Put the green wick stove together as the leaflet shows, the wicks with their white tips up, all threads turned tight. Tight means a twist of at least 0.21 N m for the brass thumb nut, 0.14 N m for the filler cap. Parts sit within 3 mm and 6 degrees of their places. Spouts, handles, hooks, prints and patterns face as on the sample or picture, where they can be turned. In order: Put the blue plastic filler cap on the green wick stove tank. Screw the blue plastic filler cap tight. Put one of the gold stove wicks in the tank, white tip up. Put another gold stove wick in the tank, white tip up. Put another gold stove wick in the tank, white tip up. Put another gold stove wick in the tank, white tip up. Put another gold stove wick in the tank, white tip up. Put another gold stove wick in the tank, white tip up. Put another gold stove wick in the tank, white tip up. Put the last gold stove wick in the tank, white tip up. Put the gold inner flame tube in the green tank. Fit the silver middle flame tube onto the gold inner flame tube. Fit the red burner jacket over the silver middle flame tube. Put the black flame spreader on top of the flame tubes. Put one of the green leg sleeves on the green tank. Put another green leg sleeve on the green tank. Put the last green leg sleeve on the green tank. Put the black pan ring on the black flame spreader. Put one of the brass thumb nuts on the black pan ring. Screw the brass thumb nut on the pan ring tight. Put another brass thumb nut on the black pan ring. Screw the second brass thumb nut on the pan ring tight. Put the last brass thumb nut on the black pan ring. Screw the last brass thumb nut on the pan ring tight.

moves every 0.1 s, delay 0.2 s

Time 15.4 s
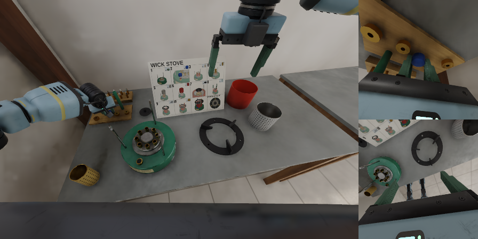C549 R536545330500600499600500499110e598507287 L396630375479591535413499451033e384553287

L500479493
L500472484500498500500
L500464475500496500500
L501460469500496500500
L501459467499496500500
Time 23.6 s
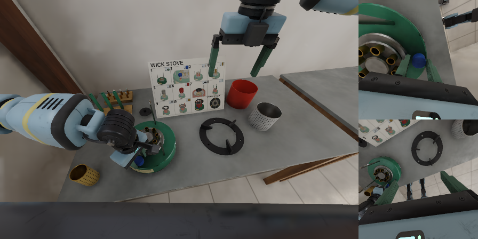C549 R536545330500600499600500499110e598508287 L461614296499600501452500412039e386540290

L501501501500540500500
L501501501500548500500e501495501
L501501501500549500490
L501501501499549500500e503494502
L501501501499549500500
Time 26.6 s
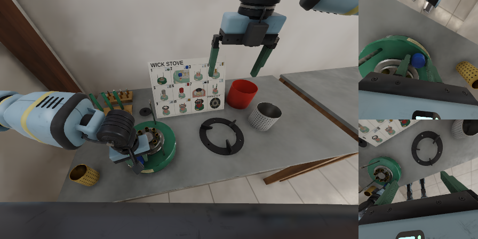C549 R536545330500600499600500499110e598507287 L461614296499600501409499458041e387538290

L500500500500452500500
L500500500500456500500
L500500500501473500500
L500500500501490500500
Le499498500
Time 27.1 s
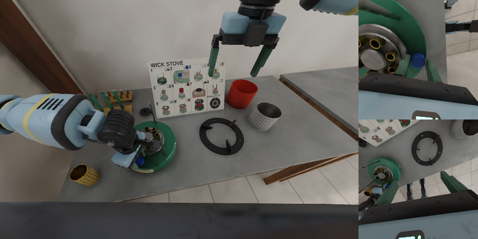C549 R536545330500600499600500499110e598508287 L460614296499600500474500403041e386541290

hold
hold
L500500500500502500485
L500500500500507500500
L500500500499523500500
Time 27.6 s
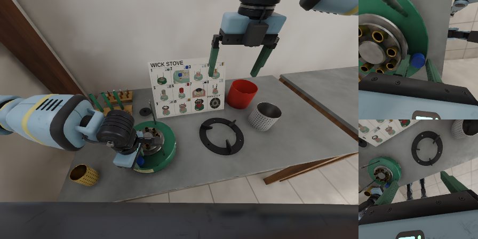C549 R536545330500600499600500499110e598508287 L460614296499600501483501401041e386541290

L500501500499540500500e502494501
L500501500499547500500
L500501500499548500490
L500500500499548500500e502496501
L500500499499548500500
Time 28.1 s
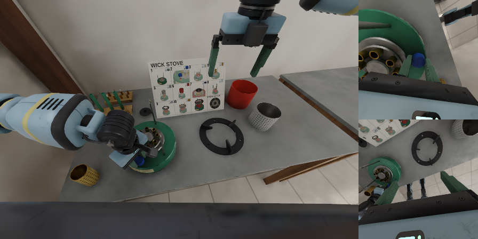C549 R536545331500600500600500499110e598508287 L460615296499600501436500423033e387540290

L500500499499548500500
L500500500499548501500e503494502
L500500500499548501500
L500500500500548500500
L500500500500549500500e502494501
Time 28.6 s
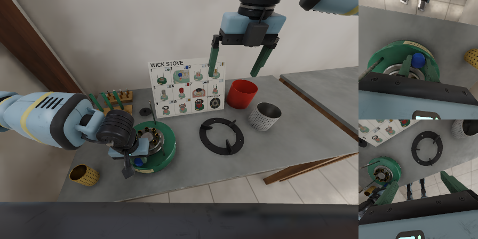C549 R536545331500600499600500499110e598508287 L461614296499600501400499503033e387537290

L500501500500548501500
L500501500500548500500
L500500500499545500500e503495501
L500500500500528500500
L500500500500510500500
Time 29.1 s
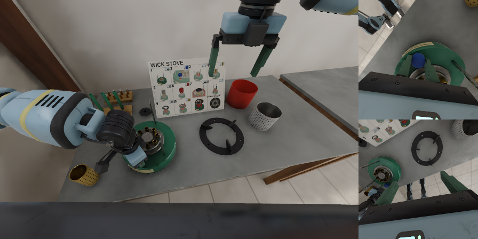C549 R536545330500600499600500499110e598507287 L460614296499600501441499580033e388535291

hold
hold
L500500500500497500510
L500500500500492500508
L500500500500477500500
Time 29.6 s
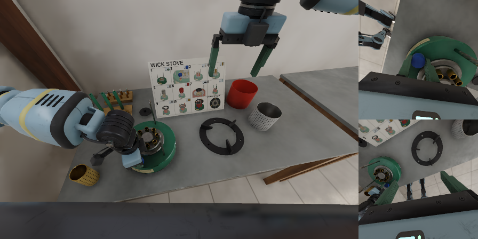C549 R536545330500600499600500499110e598507287 L460614296499600501463499593033e388534291

L500500500500461500500
L500500500500453500500
L500501500500452500500e500502500
L500501500501452500500
L500500500501452500500
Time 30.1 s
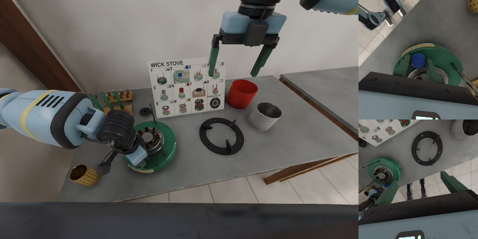C549 R536545330500600499600500499110e598507287 L461614296499600501422499562041e388536291

L500500500500452500500
L500500500500452500500e500503500
L500500500501452500500
L500500500501452500500
L500500500500452500500
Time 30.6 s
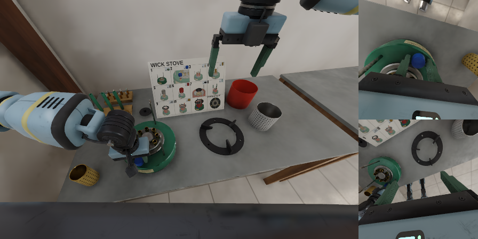C549 R536545330500600499600500499110e598507287 L461614296499600501403499476041e387538290

L500500500500452500500e498504499
L500500500501452500500
L500500500501455500500
L500500499500472500500e500501500
L500500500500490500500
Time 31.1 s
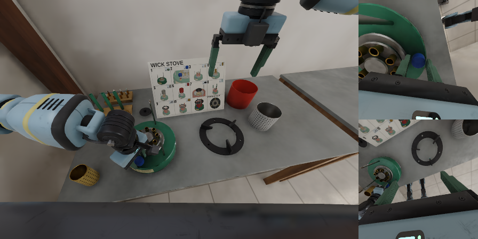C549 R536545330500600500600500499110e598507287 L461615296499600501459500409041e387541290

L500500500
hold
L500500500500501500485
L500500500500502500500
L500500500500507500500
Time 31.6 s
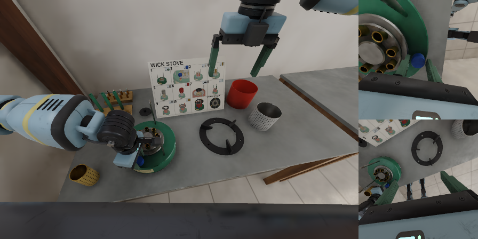C549 R536545330500600499600500499110e598507287 L460615296499600501483501401041e386541290

L500500500500523500500
L500500500500539500500
L500500500499547500500e501494501
L500500500499549500490
L500500500499548500500
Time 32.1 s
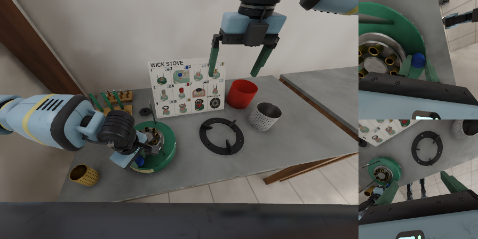C549 R536545330500600499600500499110e598507287 L460615296499600501444500417033e386541290

L500500500499548500500e502494501
L500500500499548500500
L500500500500548501500
L500500500500548501500e503494502
L500500500499548500500
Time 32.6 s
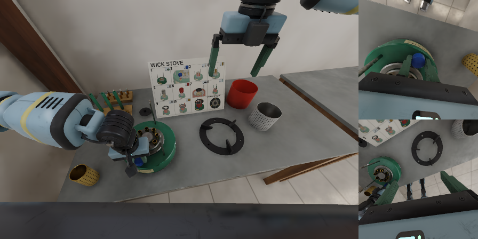C549 R536545330500600499600500499110e598507287 L460615296499600501400499493033e387538290

L500500500499548500500
L500500500500548500500e501495500
L500500500500549500500
L500500500499545501500
L500500500500528500500
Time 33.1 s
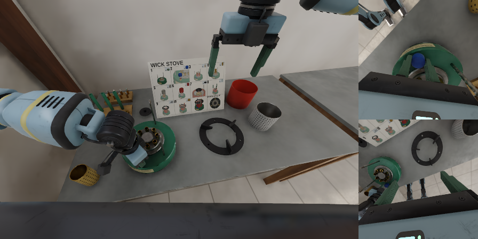C549 R536545331500600500600500499110e598508287 L460615296499600501434499575033e388536291

L500500500500510500500
hold
hold
L500499500500498500510
L500499500500493500508
L500499500500476500500e499498500
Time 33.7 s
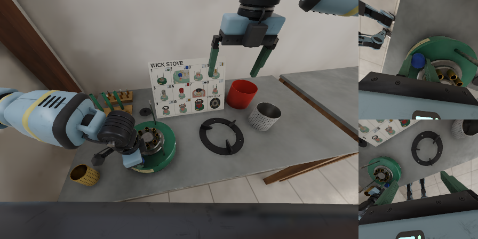C549 R536546331500600499600500499110e598508287 L460615296499600501463499593033e388535291

L499500499500460500500
L500500499500454500500
L500500500501452500500
L500501500501452500500e500502500
L500500500500452500500
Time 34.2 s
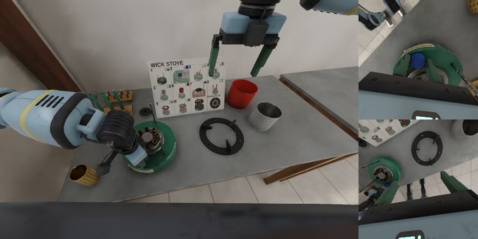C549 R536545330500600499600500499110e598507287 L460614296499600501422499562041e388536291

L500499500500452500500
L500500500501452500500
L500500500501451500500e498505499
L500500500500452500500
L500500500500452500500e500503500
